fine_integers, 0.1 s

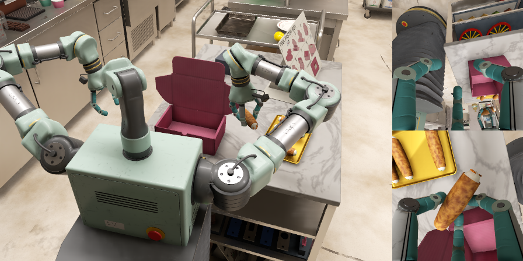R 465 -212 142, 4 -19 -98, -51 84 -19, 35, tips 0 -29 147, 19 14 144, -19 14 144. L 403 254 159, -3 -34 -94, 97 23 -11, 60, tips 0 38 146, 33 -19 147, -33 -19 147. Base. Camera -523 -270 867, 76 18 -62, 23 -97 0
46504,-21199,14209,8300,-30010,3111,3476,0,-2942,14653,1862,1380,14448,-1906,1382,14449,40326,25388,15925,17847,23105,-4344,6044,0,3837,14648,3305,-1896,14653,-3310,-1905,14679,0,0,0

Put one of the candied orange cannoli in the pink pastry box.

47153,-14014,13902,4107,-30752,3929,1980,0,-2043,14335,1383,800,14185,-1468,862,14265,40329,25430,15903,17843,23091,-4331,6057,0,3845,14646,3317,-1892,14647,-3322,-1904,14672,-7,6,2
